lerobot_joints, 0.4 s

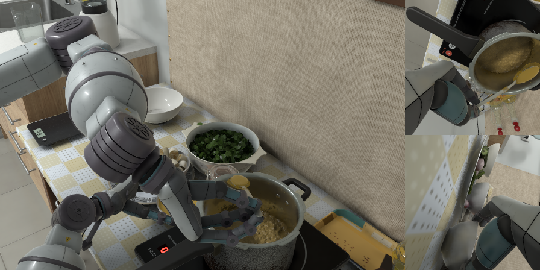R joints 86 -2 -75 101 -5 -49 -24, 675 422 62, 94 22 -28, -20 98 7, 113, tips 22 -11 153, 30 123 156, 6 123 155. L joints -34 134 79 110 57 -69 -84, 881 189 281, 96 25 -11, 2 32 95, 0, tips 22 -47 153, 32 -64 155, 6 -65 154. Torso joints 268. Camera 871 -305 768, -12 82 -56, 99 15 0
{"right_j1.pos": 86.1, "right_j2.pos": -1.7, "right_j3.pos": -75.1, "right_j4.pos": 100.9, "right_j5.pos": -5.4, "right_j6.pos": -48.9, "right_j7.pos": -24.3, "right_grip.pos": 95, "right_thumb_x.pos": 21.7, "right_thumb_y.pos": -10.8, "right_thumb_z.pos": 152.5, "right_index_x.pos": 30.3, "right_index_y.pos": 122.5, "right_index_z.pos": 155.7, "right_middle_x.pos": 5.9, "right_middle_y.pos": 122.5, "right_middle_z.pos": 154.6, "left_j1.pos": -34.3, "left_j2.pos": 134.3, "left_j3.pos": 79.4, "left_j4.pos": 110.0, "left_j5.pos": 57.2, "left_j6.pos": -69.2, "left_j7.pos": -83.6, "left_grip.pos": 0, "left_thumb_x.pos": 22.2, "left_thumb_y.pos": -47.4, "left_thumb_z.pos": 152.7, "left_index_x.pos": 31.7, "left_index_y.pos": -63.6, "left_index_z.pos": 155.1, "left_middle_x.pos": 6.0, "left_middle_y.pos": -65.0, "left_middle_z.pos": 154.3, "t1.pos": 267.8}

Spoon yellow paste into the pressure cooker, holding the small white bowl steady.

{"right_j1.pos": 86.3, "right_j2.pos": -1.8, "right_j3.pos": -75.0, "right_j4.pos": 100.9, "right_j5.pos": -5.3, "right_j6.pos": -48.9, "right_j7.pos": -24.4, "right_grip.pos": 82, "right_thumb_x.pos": 21.7, "right_thumb_y.pos": -4.4, "right_thumb_z.pos": 154.1, "right_index_x.pos": 30.1, "right_index_y.pos": 123.5, "right_index_z.pos": 154.9, "right_middle_x.pos": 5.8, "right_middle_y.pos": 122.0, "right_middle_z.pos": 154.6, "left_j1.pos": -40.0, "left_j2.pos": 125.6, "left_j3.pos": 86.8, "left_j4.pos": 109.5, "left_j5.pos": 59.4, "left_j6.pos": -48.3, "left_j7.pos": -76.7, "left_grip.pos": 0, "left_thumb_x.pos": 23.5, "left_thumb_y.pos": -67.2, "left_thumb_z.pos": 144.9, "left_index_x.pos": 29.3, "left_index_y.pos": -48.8, "left_index_z.pos": 148.9, "left_middle_x.pos": 6.3, "left_middle_y.pos": -60.8, "left_middle_z.pos": 152.2, "t1.pos": 266.3}
